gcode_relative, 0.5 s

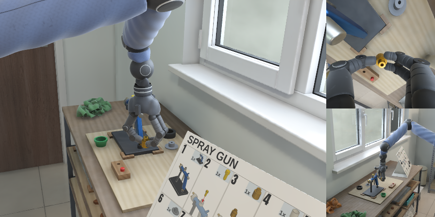R 717 -183 84, 4 -5 -100, 52 -85 6, 15, tips 0 -21 158, 15 16 160, -15 18 160. Camera 152 -1059 603, 55 76 -35, 82 -58 3

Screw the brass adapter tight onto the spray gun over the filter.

G91 G1 X6.4 Y48.6 Z90.4 A-0.7 B-0.6 C0.0 S0.7
